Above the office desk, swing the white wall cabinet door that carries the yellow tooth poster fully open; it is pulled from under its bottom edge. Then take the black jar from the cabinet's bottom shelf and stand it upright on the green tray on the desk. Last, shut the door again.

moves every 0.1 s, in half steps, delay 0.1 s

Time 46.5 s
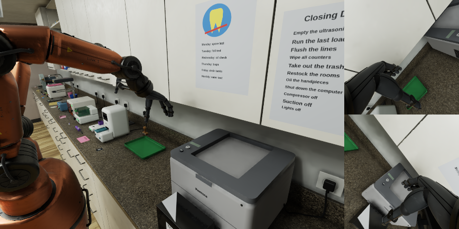C519 R485557411501600500575499566081t513490603i518589604m503590605r489590602e412494342 L438545483500600500424500434081t513510603i518411604m503411605r489410602e343494450

R513510493502504500500 L516510487493498493500t500496501i500505501m500505500r500505500
R528520489504508501500 L534522475485496486500
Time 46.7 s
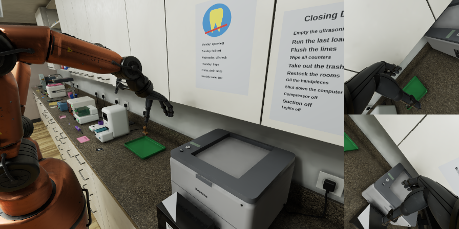C519 R485557411501600501575499566081t513490603i518589604m503590605r489590602e412494342 L438546483501600499425500434081t513510603i518411604m503411605r489410602e343494450

R541530482504512501500 L549534466481496483500i500506501m500505500r500505500
R550534476506516501500 L558540461476494478500t500495500i500504500m500505500r500505500
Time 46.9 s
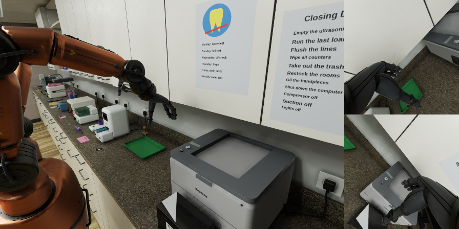C519 R489560409500600502578499563081t513490603i518589604m503590605r489590602e414494343 L443549479507599493426500433079t513507604i518416605m503415605r489414602e345494450

R552536474506516501500 L561540458471492477500t500488502i500506501m500503500
R552536474506516501500 L563540456469494477500t500497500i500501500m500503500
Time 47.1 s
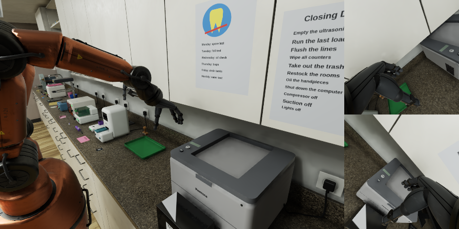C519 R495564407500600505582498558081t513490603i518589604m503590605r489590602e416495344 L450553474516597483428500431074t513504605i518419606m503417605r490417602e348495451

R550536472508518499500 L563538458471494475500t500486501i500508501m500505500
R550536472508518499500 L561538458471494475500t500503499i500498499m500501500
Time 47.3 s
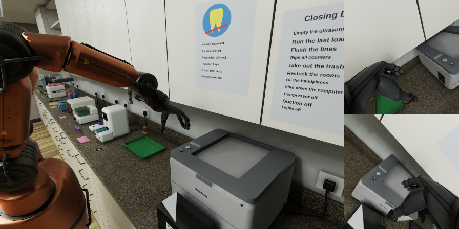C519 R501568404500600507585496552081t513490603i518589604m503590605r489590602e420496346 L458558469524593472429497430067t513499605i518421606m503419605r490419602e352497452

R547536471506516499500 L559536458469494477500i500498499
R547536469506518499500 L560532462469494477500
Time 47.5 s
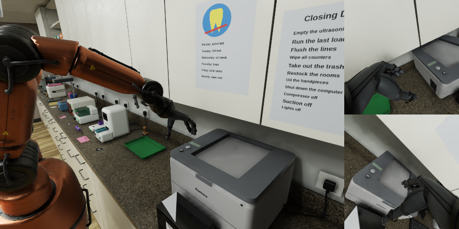C519 R506572401501599510588495546081t513490603i518589604m503590605r489590602e423497347 L465562464533587463430496428063t513497605i518422606m503421605r490419602e357498453

R545534471508518499500 L560526464469496477500
R543532471507516497500 L561524466469496477500
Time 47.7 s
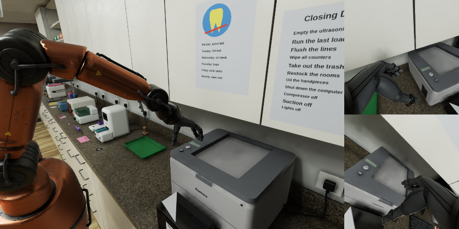C519 R513577397502599513592493539081t513490603i518589604m503590605r489590602e428500348 L474565458543576451431492428069t513501605i518420605m503420605r490419602e364503456

R541532468507516497500 L561522468469496477500
R539530468507518497500 L561516468469496475500
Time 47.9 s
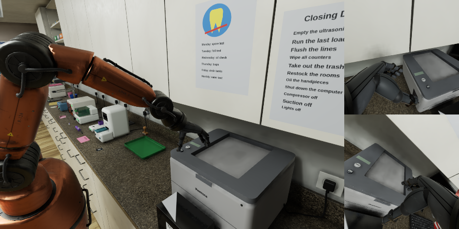C519 R517580394504599515594491534081t513490603i518589604m503590605r489590602e430501349 L479567456548569445432490427070t513502604i518419605m503420605r490419602e366505457

R536528467507518495500 L558512473469496475500
R532528465507518495500 L557508477469496477500
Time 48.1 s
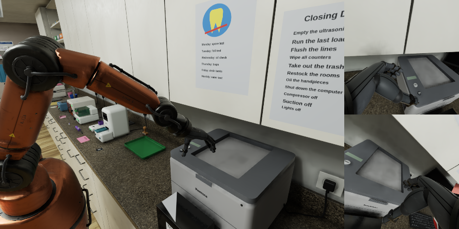C519 R521583391506598518596489527081t513490603i518589604m503590605r489590602e433503349 L486568452555557439432488428070t513502604i518419605m503419605r490419602e371510461

R528524466507516493500 L554506476469498477500
R524522465507516493500 L554504474469498477500
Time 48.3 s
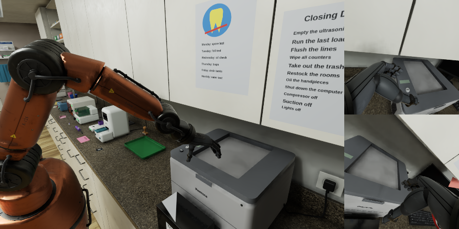C519 R525586387509598520597487521081t513490603i518589604m503590605r489590602e435504349 L493569449560544433432485429070t513502604i518419605m503419605r490419602e375516465

R522520463507518493500 L551500478469498477500
R519516462507518493500 L546498483468498480500
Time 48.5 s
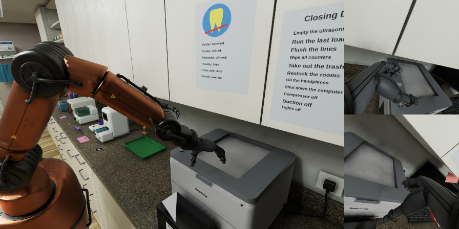C519 R528589383513597522598483514081t513490603i518589604m503590605r489590602e437506348 L499569446564531429431482430070t513502604i518419605m503419605r490419602e379523469

R515514461507516493500 L542498484468498480500
R513510461507516495500 L539496480467498478500
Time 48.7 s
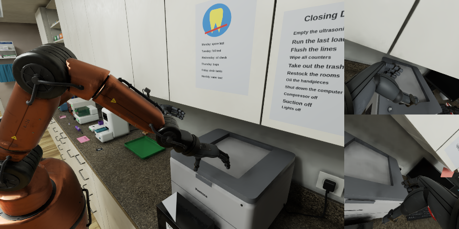C519 R530590379517596524598480507081t513490603i518589604m503590605r489590602e438507347 L504568445566517427430479432070t513502604i518419605m503419605r490419602e383531473

R513508461507516495500 L537494479468498480500
R511506459507516493500 L533492482468498480500
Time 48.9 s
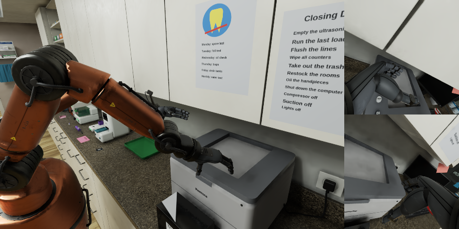C519 R532591375521595525598478500081t513490603i518589604m503590605r489590602e438508346 L508567442567502426429476434070t513502604i518419605m503419605r490419602e386541476

R509506460505516495500 L530492484466496480500e528580499
R509504460505516495500 L528492485466496482500e527578491
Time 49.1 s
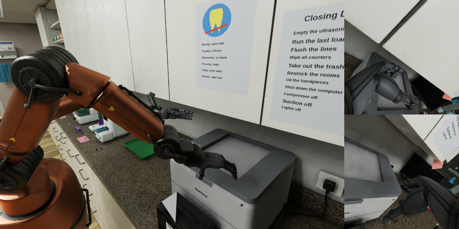C519 R533592370525593526597476494081t513490603i518589604m503590605r489590602e439508345 L512566440568488427427474437070t513502604i518419605m503419605r490419602e389550477

R510502457505516495500 L525490481466496482500e526578485
R510502457506516497500 L521490482466496482500
